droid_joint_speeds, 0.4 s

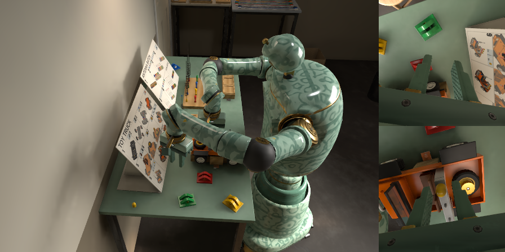R joints 107 -5 -83 90 -126 118 -34, 408 104 161, 0 1 -100, 100 -2 0, 30. L joints 141 48 -123 95 146 -103 131, 531 299 216, 0 0 -100, 87 -50 0, 31. Torso joints 231. Base. Camera 442 1003 1017, 5 -75 -66, -100 -6 0

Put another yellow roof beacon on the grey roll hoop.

[0.10, 0.01, 0.05, -0.01, 0.06, 0.07, -0.02, 0.73, 0.00, 0.00, 0.00, 0.00, 0.00, 0.00, 0.00, 0.72, 0.000, 0.000, 0.000, 0.000]
